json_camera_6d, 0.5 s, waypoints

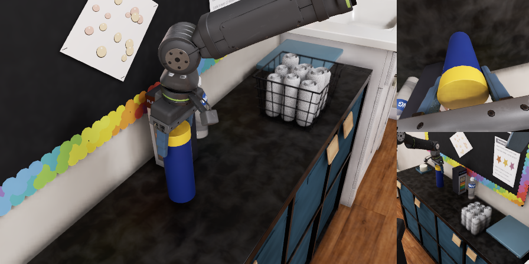R -52 19 781, -11 73 67, -57 51 -64, 66. Camera 664, -6 -81 -59
{"arm": {"position": [-0.052, 0.019, 0.781], "rotation": [0.812, 0.458, -0.362, -0.573, 0.508, -0.643], "gripper": 0.066}}

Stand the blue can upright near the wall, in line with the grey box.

{"arm": {"position": [-0.144, 0.011, 0.822], "rotation": [0.811, 0.462, -0.358, -0.573, 0.506, -0.645], "gripper": 0.064}}
